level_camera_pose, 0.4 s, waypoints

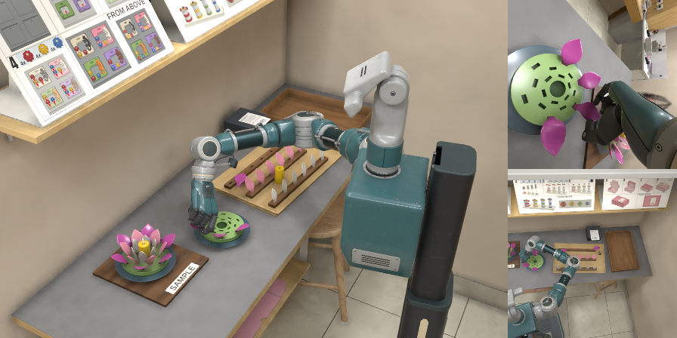R -163 1073 1307, -45 89 -5, 46 18 -87, 19, tips 16 23 107, 17 70 108, 6 45 67, -10 41 59, -22 40 54. Base. Camera 1125, 0 56 83, 100 0 0
R459768577455589495546518413019t500500500i500500500m500500500r500500500l500500500 B500500500

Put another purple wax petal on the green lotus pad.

R459769577454589495546519413015t499502499i500496499
